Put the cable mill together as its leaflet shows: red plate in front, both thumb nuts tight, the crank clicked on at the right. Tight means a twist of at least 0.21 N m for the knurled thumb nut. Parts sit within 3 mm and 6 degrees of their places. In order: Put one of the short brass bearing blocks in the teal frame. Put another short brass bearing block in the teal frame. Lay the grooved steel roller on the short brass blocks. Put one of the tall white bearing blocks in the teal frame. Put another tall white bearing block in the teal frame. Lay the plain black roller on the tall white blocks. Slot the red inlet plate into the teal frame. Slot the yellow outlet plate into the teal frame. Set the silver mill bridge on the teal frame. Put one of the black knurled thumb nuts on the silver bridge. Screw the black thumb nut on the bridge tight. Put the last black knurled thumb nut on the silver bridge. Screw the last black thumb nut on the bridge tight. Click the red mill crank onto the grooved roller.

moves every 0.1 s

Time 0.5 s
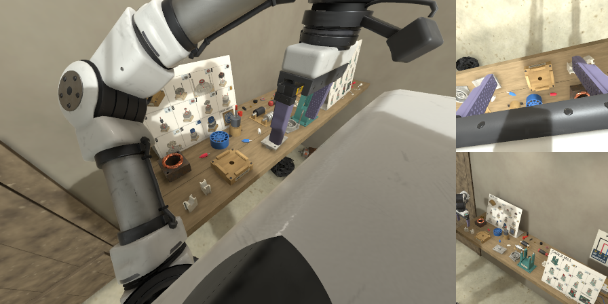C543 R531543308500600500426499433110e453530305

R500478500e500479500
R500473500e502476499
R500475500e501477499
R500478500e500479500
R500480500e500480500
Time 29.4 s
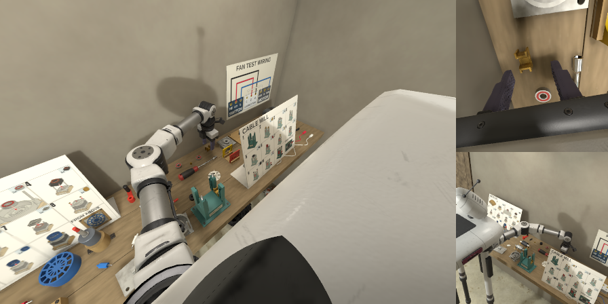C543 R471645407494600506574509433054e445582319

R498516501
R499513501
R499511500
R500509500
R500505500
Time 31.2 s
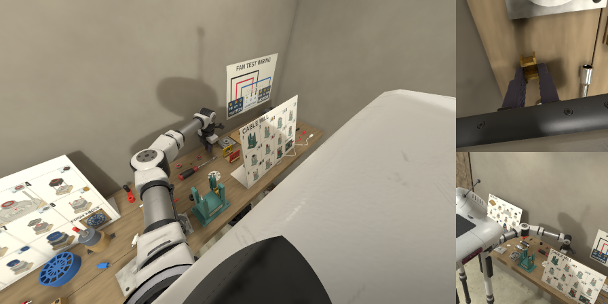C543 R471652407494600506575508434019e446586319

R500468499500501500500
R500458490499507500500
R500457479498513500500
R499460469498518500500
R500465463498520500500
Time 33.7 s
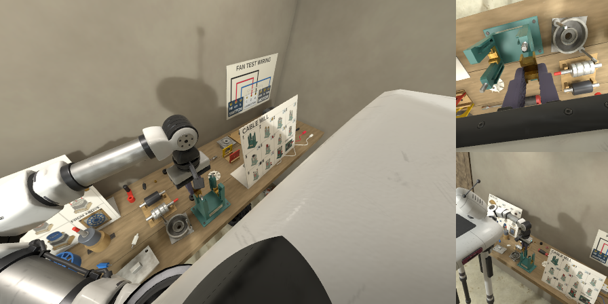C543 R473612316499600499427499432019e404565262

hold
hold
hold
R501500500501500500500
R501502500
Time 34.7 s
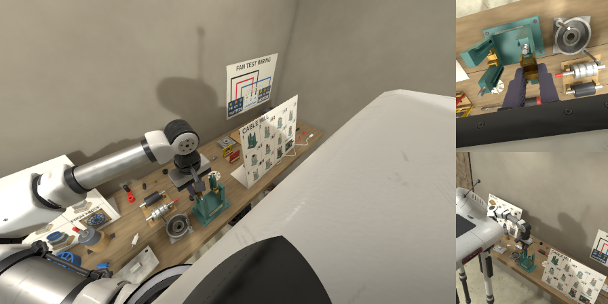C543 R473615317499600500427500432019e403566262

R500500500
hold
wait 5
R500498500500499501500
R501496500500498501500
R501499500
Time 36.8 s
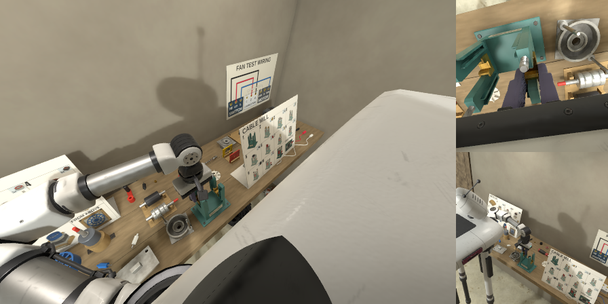C543 R473626317499600500428499431019e403570262

R500520500
R500515500
R500512500
R500510500
R500508500500501500510
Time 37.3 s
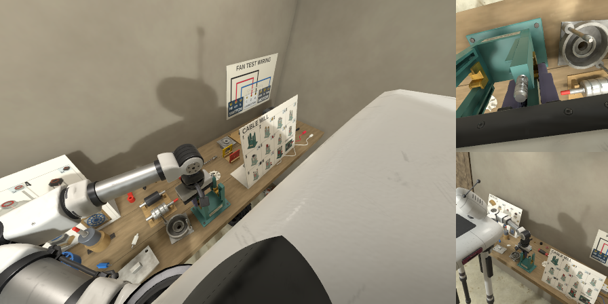C543 R473634317499600500428499431019e403574263

hold
R500501500
hold
hold
hold
R500484500
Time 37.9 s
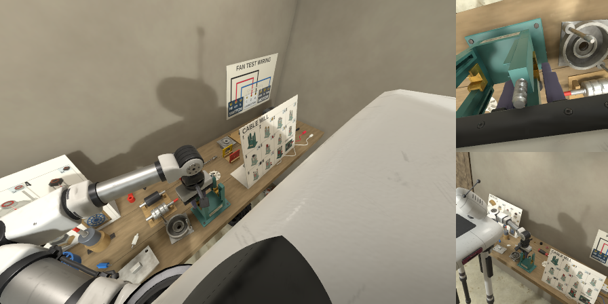C543 R473634317499600500427499431029e403575263

R500467500
R500455499
R499450499500499500525
R493451500500493500500
R486457499500485499500
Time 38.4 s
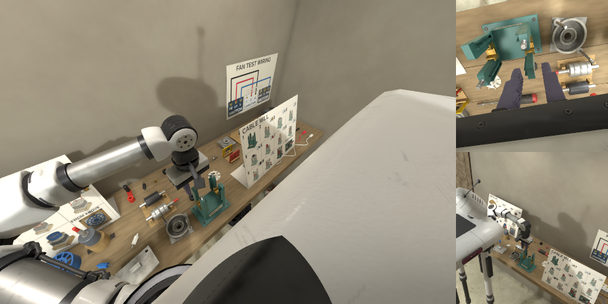C543 R471610316498600500432499427032e404563260

R474473498500477499500
R463490498500471500500
R460503498500468500500
R462510498500467499500
R465515498500466499500
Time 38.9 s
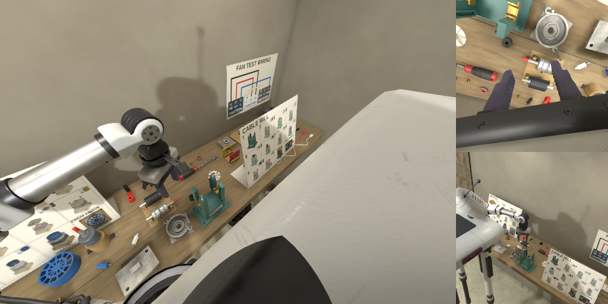C543 R453608315500600500481500402054e402560244

R467518498500466500500
R469521498501467500500
R471524498501467500500
R474529498500467500500
R478532499500469500500
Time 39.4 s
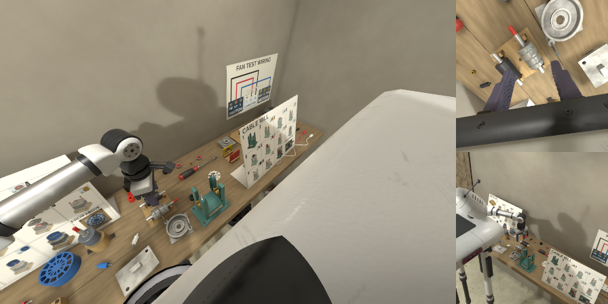C543 R438621314500600500542500409054e402563232

R484534499500472500500
R489534499500477500500
R494530499500485500500
R498524500500492500500
R500514500
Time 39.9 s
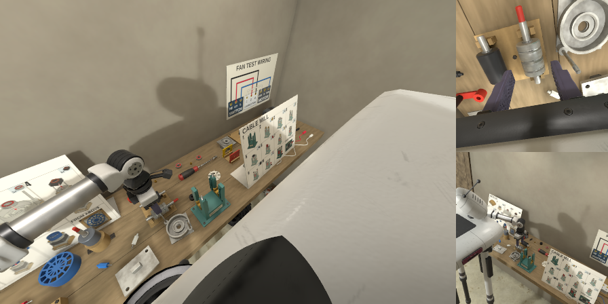C543 R434636313500600500568500426054e401569230

hold
hold
hold
R501509501
R502519502
R502521502e498513503
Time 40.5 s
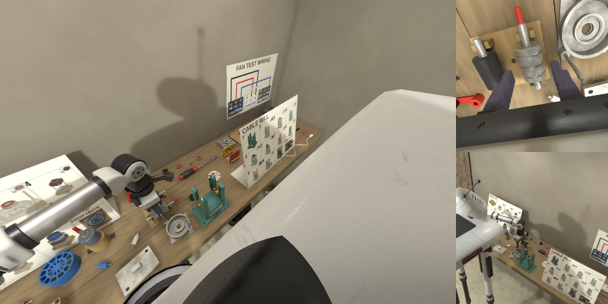C543 R434641314500600500567500426054e401571231

R501517501e499511503
R500514500e499509500
R500511500
R500506500
hold
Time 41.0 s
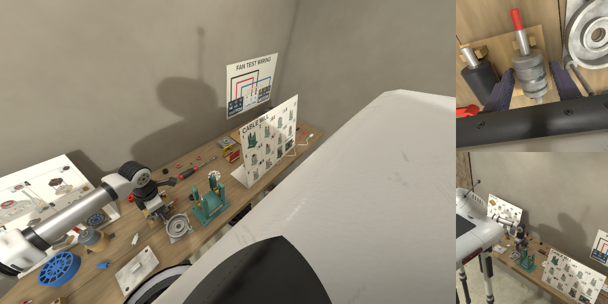C543 R434647314500600500567500426054e400575232

hold
R500500500500499500477
hold
hold
hold
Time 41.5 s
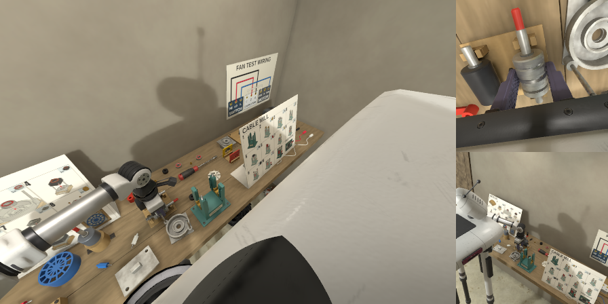C543 R434647314500600500568500427039e400575232

hold
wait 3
R500483500
R500466500
R502452501
R506445501
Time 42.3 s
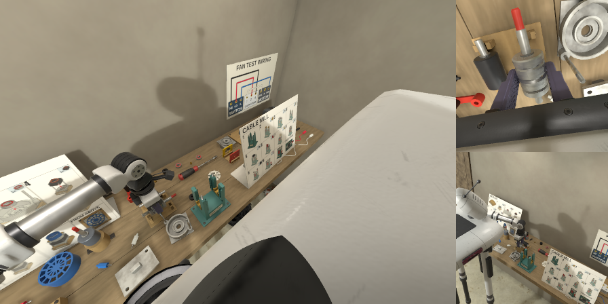C543 R435636314500600500568500427039e401569232

R512444502
R518447502
R527452504
R535457505
R542465506
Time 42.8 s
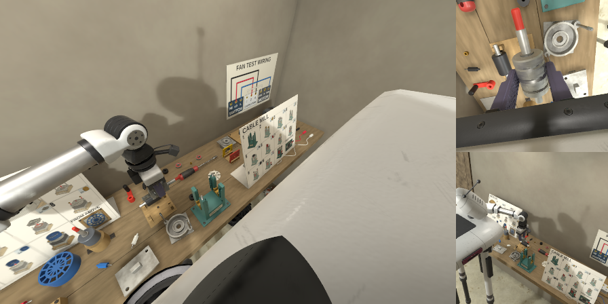C543 R446609316500600500568500427039e404555237

R547473507
R551481508
R554489508e507493546
R554498508e507504552
R551509507e511503550
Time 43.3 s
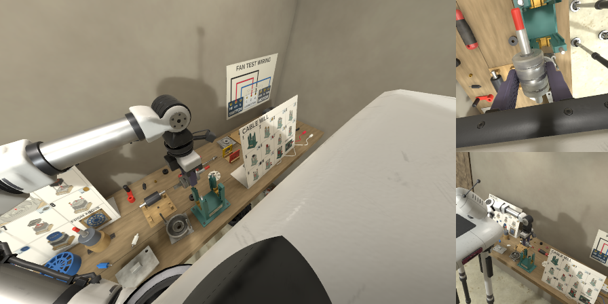C543 R473602320499600500568500427039e408548259

R536526505e509503535
R519539503501501500500e503510521
R506543501
R501541500
R499533499
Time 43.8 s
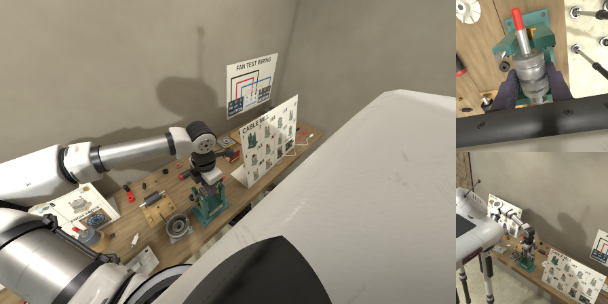C543 R483621322499600500568500426039e410554272

R499524499
R500512500
R500503500
hold
hold
hold
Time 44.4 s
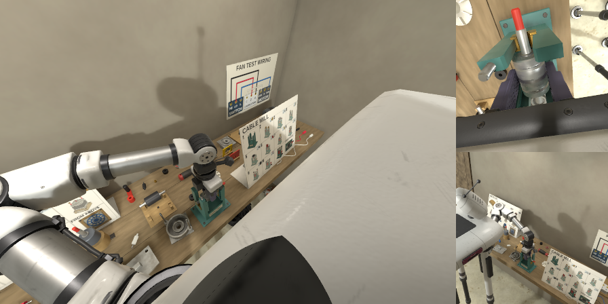C543 R483628322500600500567500426039e409557273

R499498500499499500500
R499500500
R499502500
R500503500
R500503499
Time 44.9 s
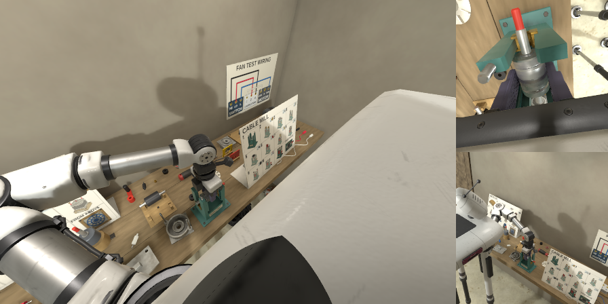C543 R482630322500600499568500427039e409557273

R500504499
R500504500
R500498500
hold
hold
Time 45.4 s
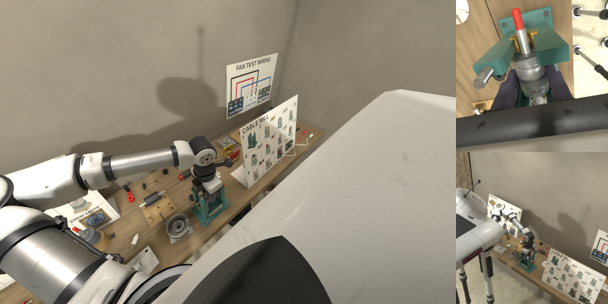C543 R482631322499600499568500427039e409558273

hold
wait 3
R501497500
R502495501500500499500
hold
R500500500
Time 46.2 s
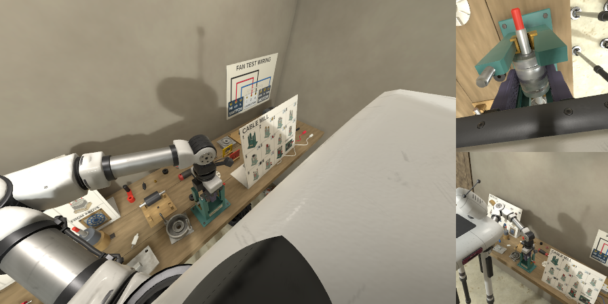C543 R483630322500600499568499427039e409558273

R500503500
R500503500
R500503500
R500503499
R500502499
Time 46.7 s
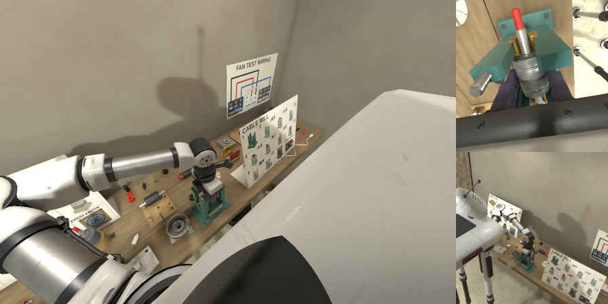C543 R483633322501600499568499427039e409559274

hold
hold
R500500500500500500510
hold
hold
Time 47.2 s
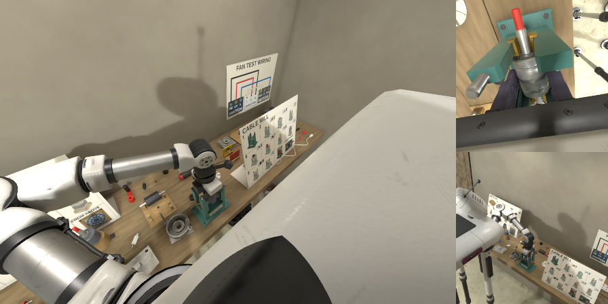C543 R483633322501600500568499427039e409559273

R500500500
hold
hold
R500496500
R500482500
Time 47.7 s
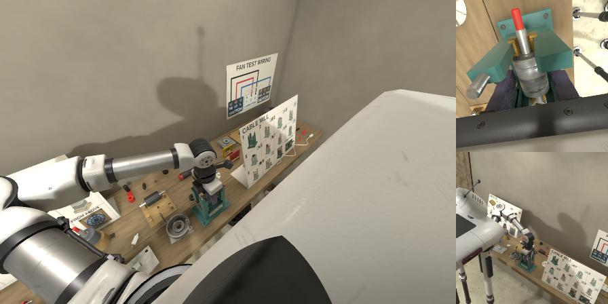C543 R483633322501600499568499427049e409559274

R500467500
R500455500
R498450500500499500485
R489452497500497500500
R476460493499494500500
